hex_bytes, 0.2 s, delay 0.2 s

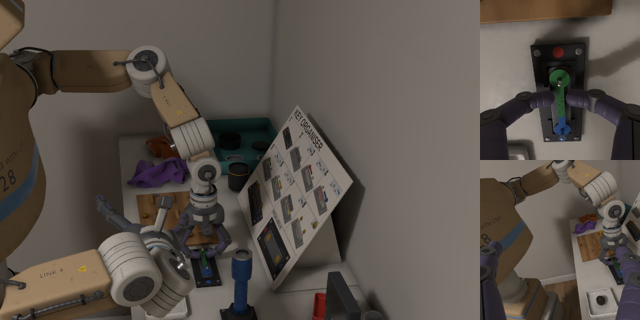R -146 584 982, -24 7 97, 92 33 20, 126, tips 0 -74 146, 0 74 147. L -57 879 1275, 0 100 0, 98 0 19, 11, tips 0 14 130, 0 -13 131. Base. Camera 1716, 1 44 90, 100 -3 0

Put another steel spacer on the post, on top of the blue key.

8008008008008008000008008008008008008007FB8027DD800800800DF1800800800800800800800800800
